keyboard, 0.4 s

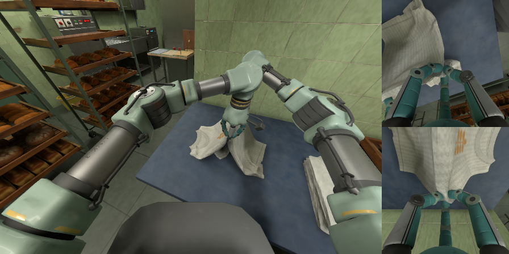R 244 382 549, 5 99 13, -60 -7 79, 4, tips 0 -11 146, 11 6 146, -6 4 148. L 160 381 362, 0 100 0, -38 0 -92, 4, tips 0 1 147, 11 -9 147, -12 -9 146. Base. Head 0 42. Camera 596, 0 67 74, 100 0 0

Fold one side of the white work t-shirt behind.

R> r12 z37 L> r11 z37
